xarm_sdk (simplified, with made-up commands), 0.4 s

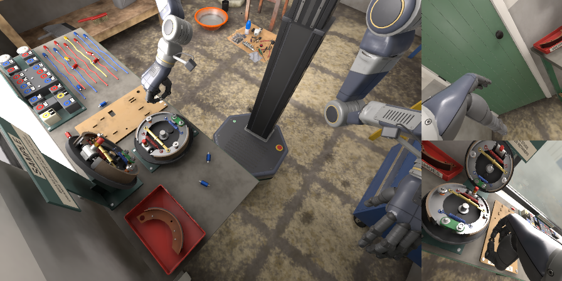R 421 -275 82, 0 0 -100, 96 -27 0, 2, tips 18 34 106, 18 58 108, 7 44 63, -10 42 56, -22 42 51. L 443 404 164, 29 0 -96, -96 0 -29, 96, tips 15 12 123, 21 -106 124, 4 -106 125, -13 -107 122, -28 -104 102. Base. Camera 700 138 640, -40 -27 -88, -59 81 2
right.set_servo_cartesian([420.9, -274.5, 82.4, 179.9, 0.0, 74.1])
right.set_gripper_position(19)
right.move_thumb(17.7, 34.1, 106.0)
right.move_index(18.3, 57.9, 108.0)
right.move_middle(6.6, 44.4, 62.9)
right.move_ring(-10.0, 42.1, 55.9)
right.move_little(-22.0, 42.2, 50.8)
left.set_servo_cartesian([442.6, 404.0, 164.1, -162.9, 0.0, -89.9])
left.set_gripper_position(850)
left.move_thumb(15.1, 12.0, 123.1)
left.move_index(21.1, -105.7, 124.2)
left.move_middle(4.0, -106.2, 125.3)
left.move_ring(-12.5, -106.9, 121.6)
left.move_little(-28.1, -104.4, 102.2)
base.move(0.0, 0.0, 0.0)

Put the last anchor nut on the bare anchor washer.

right.set_servo_cartesian([438.9, -192.2, 86.3, 180.1, 0.1, 80.2])
right.set_gripper_position(0)
right.move_thumb(17.9, 40.0, 103.6)
right.move_index(19.0, 52.2, 105.1)
right.move_middle(6.7, 44.5, 62.8)
right.move_ring(-10.5, 41.6, 56.6)
right.move_little(-21.6, 42.2, 50.6)
left.set_servo_cartesian([442.8, 404.1, 163.5, -162.9, -0.1, -89.9])
